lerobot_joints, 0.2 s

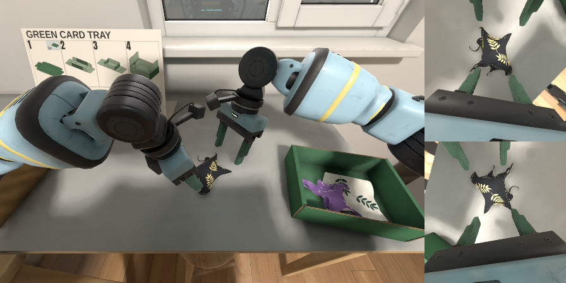R joints 124 23 -80 88 104 -92 -60, 521 -44 830, -21 23 -95, 80 60 -3, 69. L joints 117 32 -73 121 83 -89 27, 452 51 827, 13 -27 -95, -87 -49 2, 63. Torso joints 251. Base. Head 0 46. Camera 241 0 1152, 70 0 -72, 0 -100 0
{"right_j1.pos": 123.9, "right_j2.pos": 22.9, "right_j3.pos": -79.5, "right_j4.pos": 88.3, "right_j5.pos": 103.9, "right_j6.pos": -92.0, "right_j7.pos": -60.2, "right_grip.pos": 63, "left_j1.pos": 117.3, "left_j2.pos": 31.8, "left_j3.pos": -72.8, "left_j4.pos": 121.3, "left_j5.pos": 82.6, "left_j6.pos": -88.6, "left_j7.pos": 26.9, "left_grip.pos": 57, "t1.pos": 251.3, "forward.pos": 0.0, "left.pos": 0.0, "turn_left.pos": 0.0, "pan.pos": -0.1, "tilt.pos": 45.8}

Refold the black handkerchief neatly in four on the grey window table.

{"right_j1.pos": 123.4, "right_j2.pos": 23.2, "right_j3.pos": -79.3, "right_j4.pos": 88.9, "right_j5.pos": 103.8, "right_j6.pos": -90.8, "right_j7.pos": -58.2, "right_grip.pos": 60, "left_j1.pos": 117.4, "left_j2.pos": 31.6, "left_j3.pos": -72.7, "left_j4.pos": 119.3, "left_j5.pos": 83.6, "left_j6.pos": -88.9, "left_j7.pos": 23.8, "left_grip.pos": 53, "t1.pos": 251.3, "forward.pos": 0.1, "left.pos": -0.1, "turn_left.pos": 0.0, "pan.pos": -0.1, "tilt.pos": 45.7}
